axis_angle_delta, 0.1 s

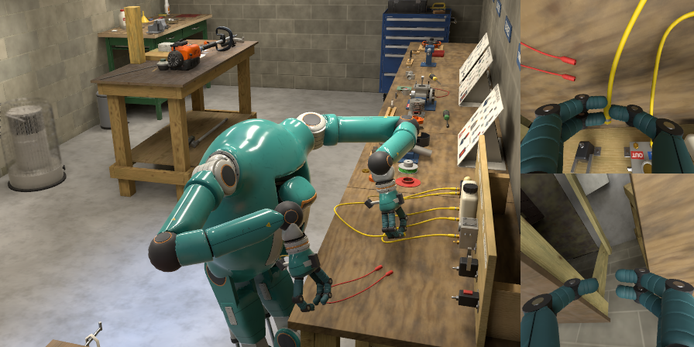R 438 -346 105, 42 -10 -90, 2 99 -10, 21, tips 0 -20 129, 12 18 130, -12 18 130. L 433 128 83, 37 -7 -93, 0 100 -8, 2, tips 0 11 128, 12 -8 130, -12 -9 130. Base. Camera 1074 -1352 954, -57 72 -38, 79 61 -3

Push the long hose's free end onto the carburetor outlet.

right position: 0.0 0.0 -0.1; rotation: 0.19 0.98 -0.11 0.1; gripper: 2.1; thumb: 0.0 0.0 0.0; index: 0.0 0.0 0.0; middle: 0.0 0.0 0.0
left position: 3.9 2.6 0.1; rotation: 0.30 0.66 0.69 15.2; gripper: 0.0; thumb: 0.0 -1.2 -0.7; index: 0.0 1.1 -0.6; middle: 0.0 1.0 -0.6
base: 0.0 0.0 0.0
